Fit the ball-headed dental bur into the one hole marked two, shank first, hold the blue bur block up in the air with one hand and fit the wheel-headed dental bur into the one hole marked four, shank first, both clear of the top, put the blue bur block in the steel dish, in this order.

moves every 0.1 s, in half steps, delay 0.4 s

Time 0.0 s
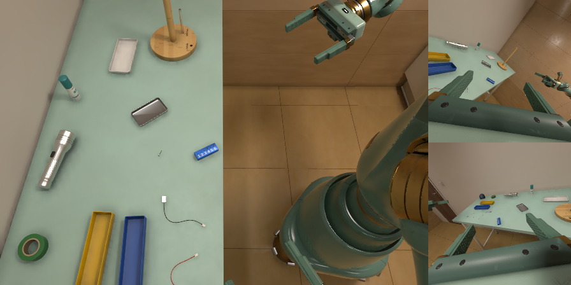C563 R550626380413524457456504590110e653613451 L518628260454511588579460546110e603658229

hold
L493510525500500494500
L482528562496500486460
L473540587496500480500
L472544594495500472460
L472544594494500464460
R502498499 L474546593491498456460
L474546593488494451469e427490476
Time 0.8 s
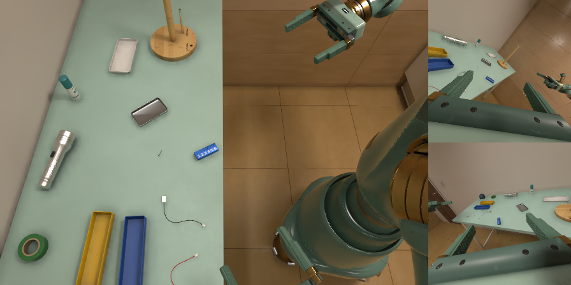C563 R550627380413524457456504590110e653613451 L516632268455515588577455546096e602659229

L474546593485492443500e407484474
L474546589484488440500
L476544583482484440500
L479542576480482441500
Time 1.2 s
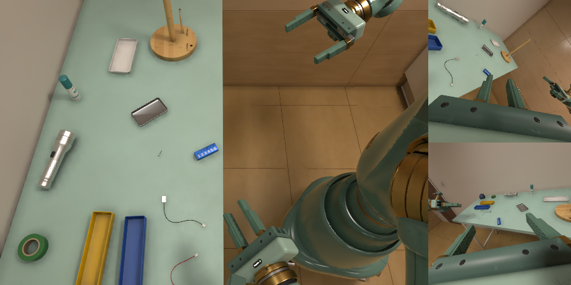C563 R550626380413524457456504590110e653613451 L509643290462534586558436550010e590659226

L480540571477478440500
L480538567476476443500
L482534562473472446500
L484532554472470449500
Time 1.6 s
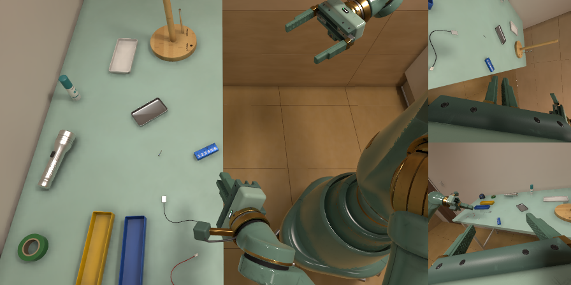C563 R550627380413524457456504590110e653613450 L504652306473555579527425561010e572655223

L485528547472470453500
L483528544472468458500e409460562
L484526539471466460500e424488579
L485526541469464461500
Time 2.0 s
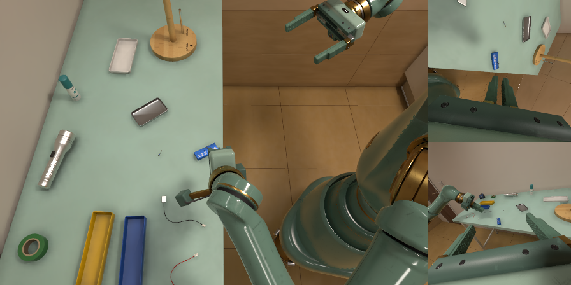C563 R550627380413524457456504590110e653613450 L501660320488576564486435574010e545644226

L485524543467464462500
L488524544465464463500
L490526539468468470500
L493530531476474478500
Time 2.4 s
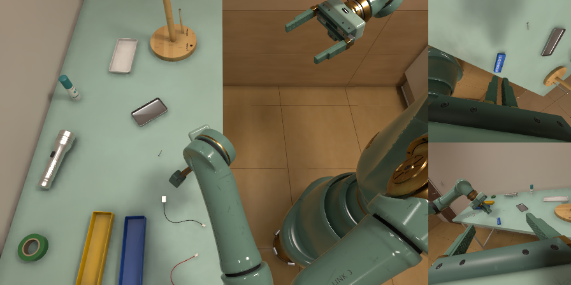C563 R550627380413524457456504590110e653613451 L497667331504590543448465578010e522636243

L498536516486486488500
L500536504496496495500
L500524500
hold
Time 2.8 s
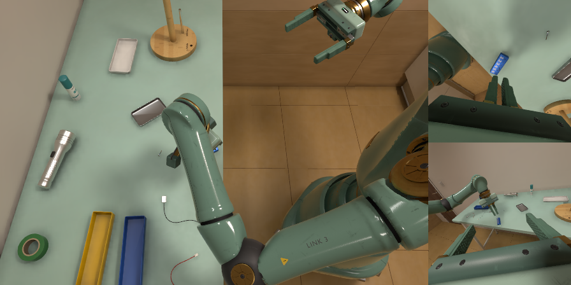C563 R550627381413524457456504590110e653613451 L495672339517595525429494570010e514637259

hold
hold
hold
hold
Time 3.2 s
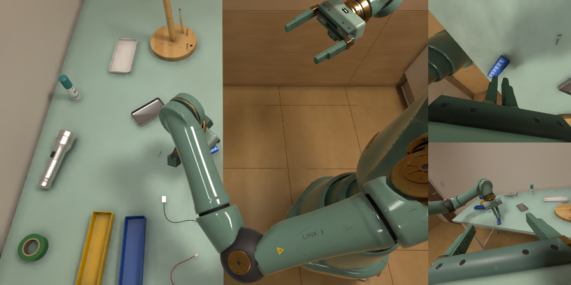C563 R550627380413524457456504590110e653613451 L495678341520596522426500567010e514639264

L501498497
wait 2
L502500499
L509508501
L515516500
L512520502
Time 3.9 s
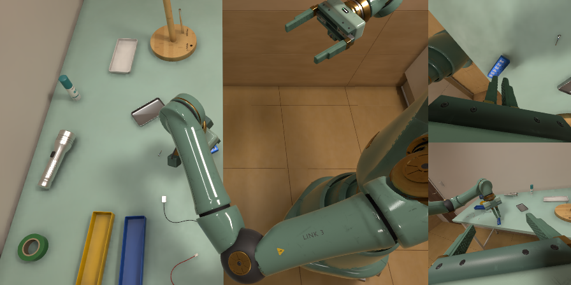C563 R550627380413524457456504590110e653613451 L495678340520596522426500567010e514639264

L504522500
L502518499
L500512500
L500506500
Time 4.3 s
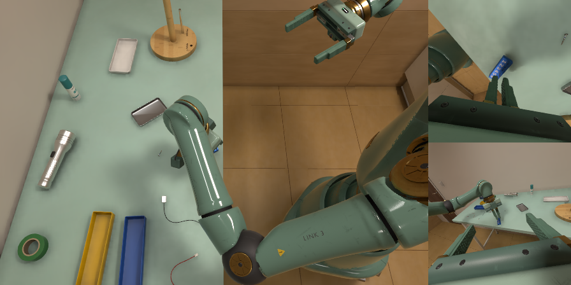C563 R550627380413524457456504590110e653613451 L497680340519596522426500567010e515640263

L502502499
hold
L502498499500500500497
hold
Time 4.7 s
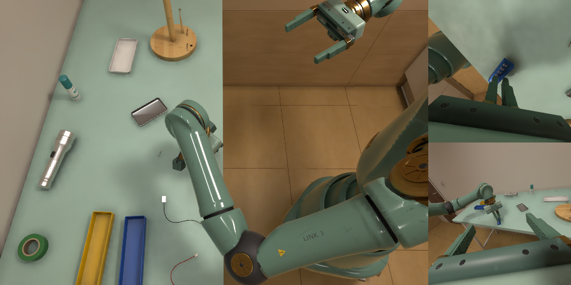C563 R550627380413524457456504590110e653613451 L497684341520596522426500567010e516642263

hold
hold
L500500500500500500495
hold
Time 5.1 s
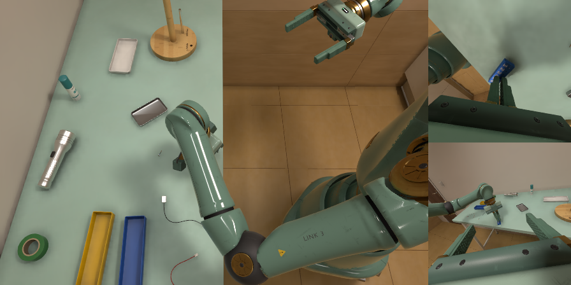C563 R550627380413524457456504590110e653613451 L497684340520596522426500567004e516642263

hold
hold
L500494500
L500488500
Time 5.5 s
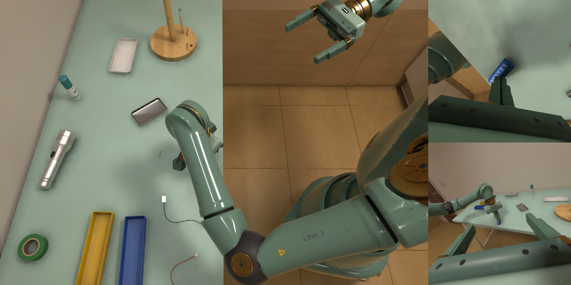C563 R550627380413524457456504590110e653613451 L497684341520596522426500567002e516642263

L502484499
L501486497
L493488494
L484492492
L480498489
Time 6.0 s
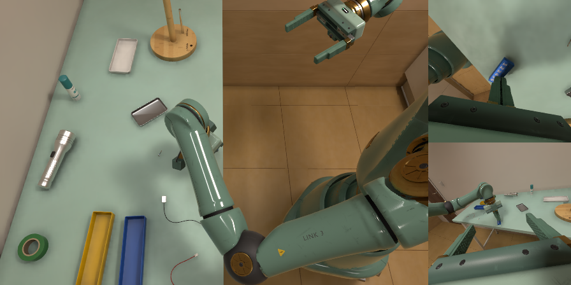C563 R550627380413524457456504590110e653613451 L497682341520596522426500567002e515642263

L480500489
L488502492
L495504498
hold
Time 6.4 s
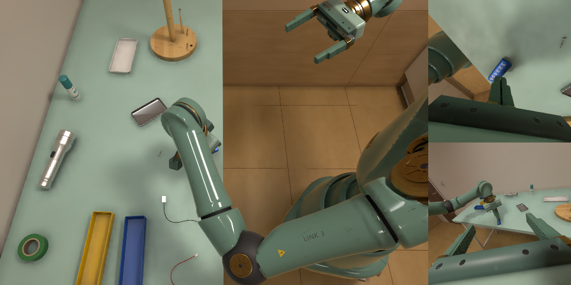C563 R550627380413524457456504590110e653613451 L495680339520596522426500567002e515640263

L500502500
hold
hold
hold
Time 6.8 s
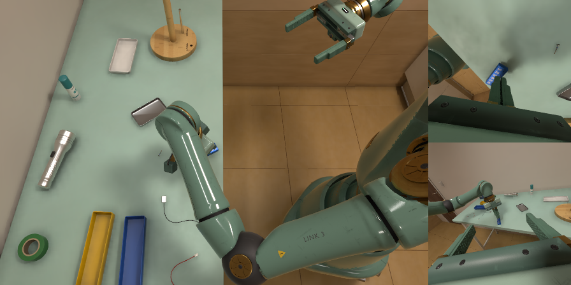C563 R550627380413524457456504590110e653613451 L493681338520596522426500567002e515640262

hold
L502502499
hold
L502502499
L503502501
hold
L500500500
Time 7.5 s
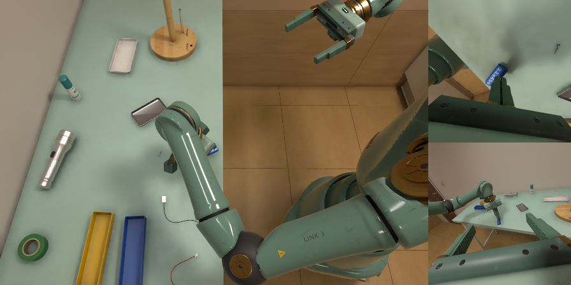C563 R550627380413524457456504590110e653613451 L493682338520596522426500567002e515640262

hold
hold
hold
L501500497
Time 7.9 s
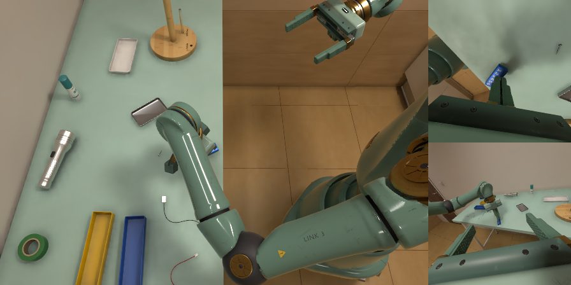C563 R550627380413524457456504590110e653613451 L493682338520596522426500567002e515640262

hold
L500500500
hold
L500502500
L502502499
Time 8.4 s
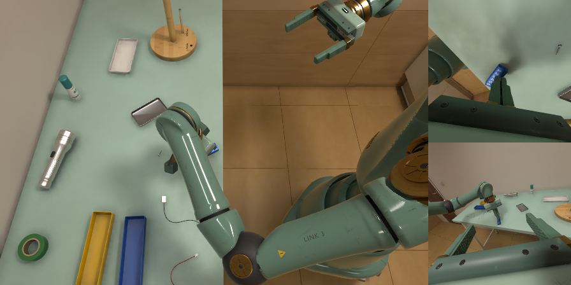C563 R550627380413524457456504590110e653613451 L493682338520596522426500567002e515640262

L502504499
L500506500
L500506500
hold
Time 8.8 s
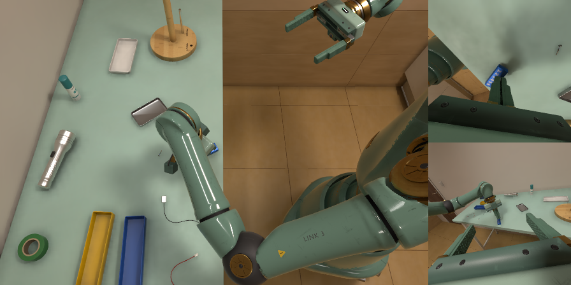C563 R550627380413524457456504590110e653613451 L493683338520596522426500567002e515640262

L502502499
hold
hold
L502500499500500500510
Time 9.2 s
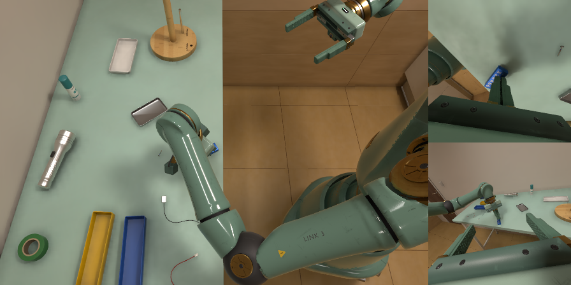C563 R550626380413524457456504590110e653613451 L493684338520596522426500567002e515641263

L502498499500500500514
L500494500
L500488500500502500521
L499490498500508500500
L498494494499516498500
L494498492499526498500
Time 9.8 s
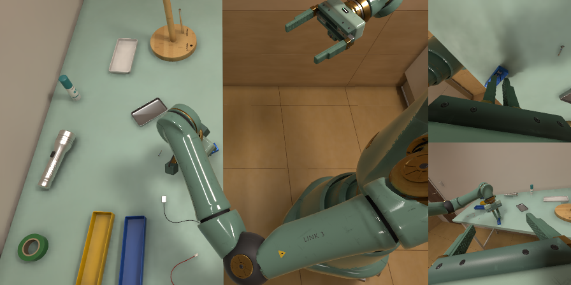C563 R550627380413524457456504590110e653613451 L493684338520596522426500567016e515641262

L492500490500534500500
L492502490500538500500
L493502488501538497500
L497500493501524497500
